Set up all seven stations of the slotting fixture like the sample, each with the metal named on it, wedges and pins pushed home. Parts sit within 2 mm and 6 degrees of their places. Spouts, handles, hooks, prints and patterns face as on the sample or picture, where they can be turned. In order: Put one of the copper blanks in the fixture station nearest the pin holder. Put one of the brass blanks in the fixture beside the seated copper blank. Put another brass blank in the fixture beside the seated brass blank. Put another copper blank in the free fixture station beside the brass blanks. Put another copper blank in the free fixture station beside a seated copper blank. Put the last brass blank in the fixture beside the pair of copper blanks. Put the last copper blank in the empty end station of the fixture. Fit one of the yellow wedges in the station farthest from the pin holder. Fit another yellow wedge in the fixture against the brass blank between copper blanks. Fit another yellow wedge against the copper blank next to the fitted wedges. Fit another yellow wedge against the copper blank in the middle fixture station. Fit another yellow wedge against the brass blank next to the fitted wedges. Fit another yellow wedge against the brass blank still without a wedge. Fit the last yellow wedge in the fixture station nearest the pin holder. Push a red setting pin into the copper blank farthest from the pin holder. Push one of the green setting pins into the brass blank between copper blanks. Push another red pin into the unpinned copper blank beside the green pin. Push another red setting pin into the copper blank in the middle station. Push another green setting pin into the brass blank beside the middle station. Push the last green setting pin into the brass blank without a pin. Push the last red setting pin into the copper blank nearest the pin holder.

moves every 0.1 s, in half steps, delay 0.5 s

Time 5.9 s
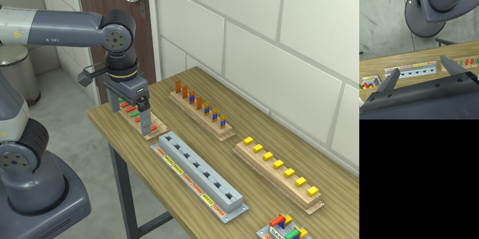C539 R465656443500600499434500575110e382581443

hold
B500495499
B500484497
B500469495
B500455494
B501447492
B501443491
B500445491
B500453493
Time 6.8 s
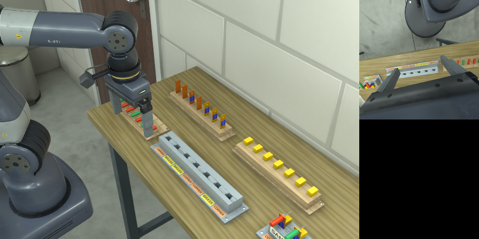C539 R467656440500600499434501576110e384581441

B500464495
B500478497
hold
hold
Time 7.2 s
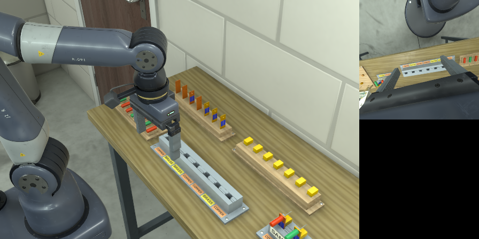C539 R484656420500600500436500577110e399581425

hold
hold
hold
hold
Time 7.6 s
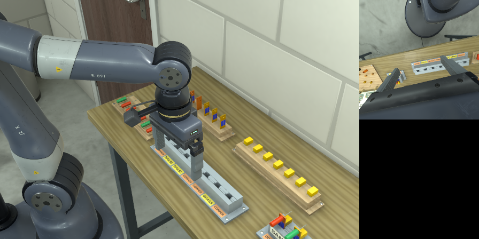C539 R492656408499600500437500578110e410581412

hold
R500502512500512500460
R501506528500524500460
R500510555500530500460
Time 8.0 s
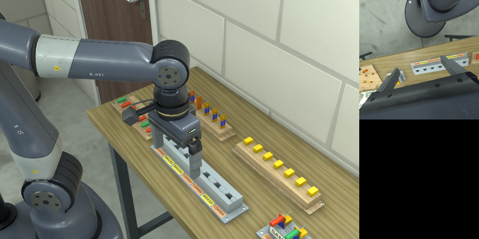C539 R492656409500600500437500578110e409581412

R500512577500534500460
R501512593500534500460
R501514604502534500460
R502516606502536500460
R502516606502536500465
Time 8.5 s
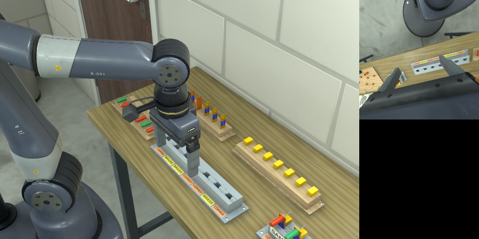C539 R492657412500600499444500583100e410581412

R502518607502534502500
R502520607502534502500
R502520606502534500500
R502518606502534500500
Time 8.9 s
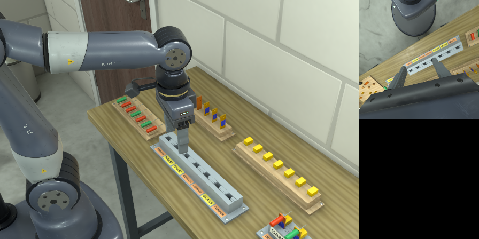C539 R491660431500600499467501594064e413581409

R501518604502536500500
R502520606502536500500
R502520606502534500500
R502520606502534500500
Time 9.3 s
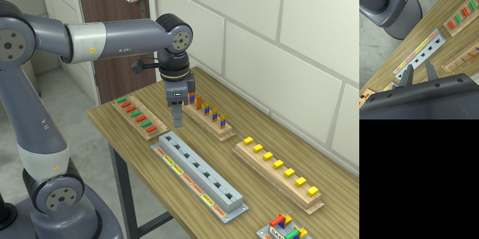C539 R491663451499600499489501599033e423580412

R502520606502536500500
R501520604502534500500
R502520606502534502500
R501520604502534502500
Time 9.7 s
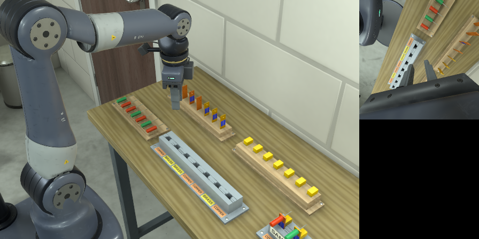C539 R491668476500600499519501598029e434582422

R502520606500536500500
R501518602500536500500
R502518587502534500500
R501516569502532500500
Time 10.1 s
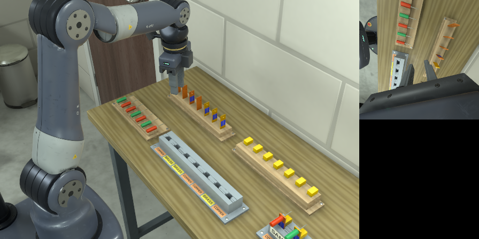C539 R491672499500600499544501590029e443586437

R501514549502532500500
R501514528502528500500
R500514512502516500500
R498512502
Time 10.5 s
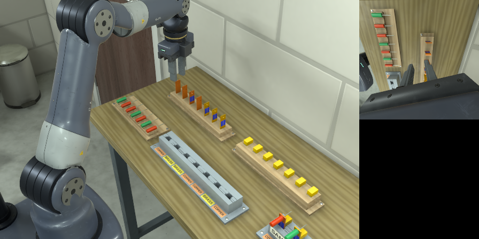C539 R491676520500600499563501577029e449595454

R499504496
R499500496
hold
hold
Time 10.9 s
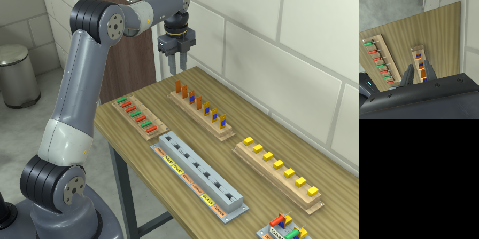C539 R491680534500600499582501558029e452602462

hold
hold
hold
R499496494
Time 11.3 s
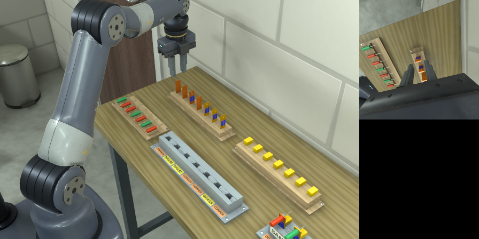C539 R491682535500600500583500556029e452602463

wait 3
R497506494500500498500
R495516493498500498500
R495524495
R499530496
R500530498
R500526498
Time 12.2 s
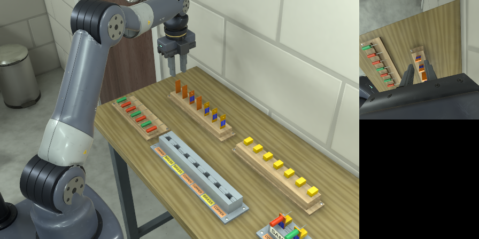C539 R491682534500600500583500556029e452602463

R500518498
R500510498
hold
hold
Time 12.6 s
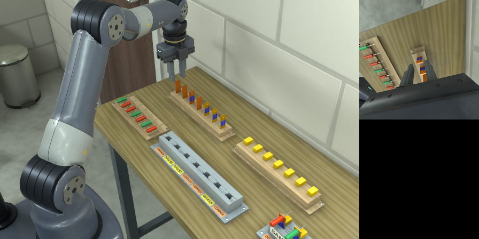C539 R490686534500600499583500556029e452603464

hold
hold
hold
R501498496500500500471
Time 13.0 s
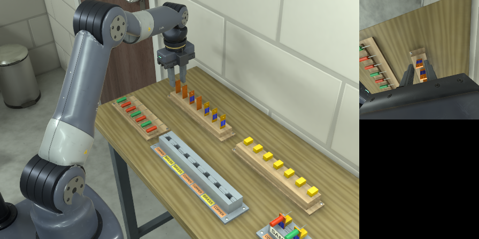C539 R490691534500600499583500556029e453604465

hold
R500498498
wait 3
R500492498
R500478498
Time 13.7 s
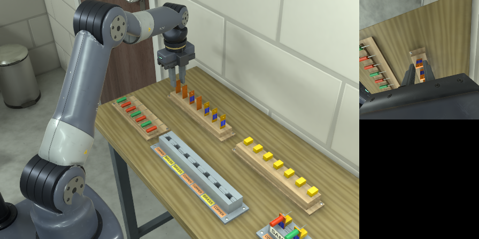C539 R490691534500600499583500556019e453604465

R500466498
R500462498
R499464492502494500500
R497468486502480500500
R497474472500470500500
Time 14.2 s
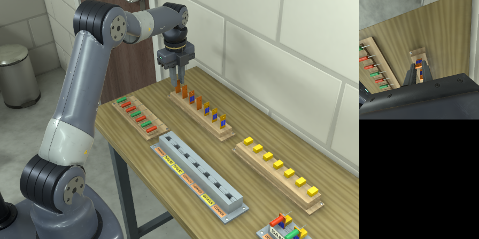C539 R490691534501600498583500556017e453604465

R494480458500464500500
R493482444500462500500
R492486438500462500500
R492490436500462500500
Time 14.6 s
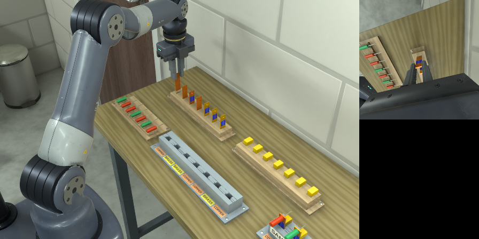C539 R490684534501600499582500558017e452602463

R492492434498460500500
R492494436498460500500
R492496436500462500500
R492496434500462500500
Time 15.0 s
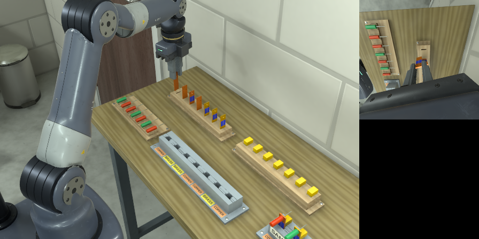C539 R489679526501600500564500577017e449596456

R492496434500462500500
R492498436500460500500
R492498434500460500500
R492500434498462500500
